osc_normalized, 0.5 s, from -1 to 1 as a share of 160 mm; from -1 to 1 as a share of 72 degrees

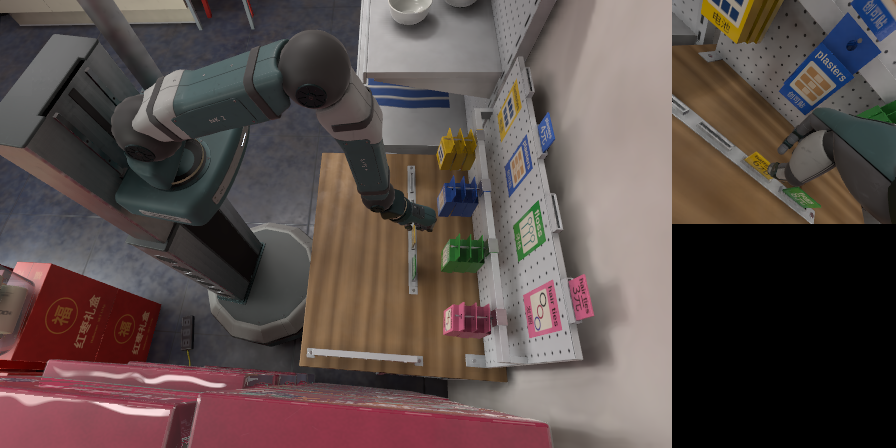R 580 92 85, 0 0 -100, 99 15 0, 8, tips 15 30 124, 15 64 125, 7 43 74. Base. Camera 512 -317 981, -16 38 -91, 97 22 -7

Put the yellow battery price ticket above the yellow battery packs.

[0.000, 0.004, -0.060, 0.000, 0.000, 0.000, 0.86, 0.000, 0.012, 0.000, 0.006, -0.017, 0.001, 0.000, 0.000, 0.000, 0.000, 0.000, 0.000]
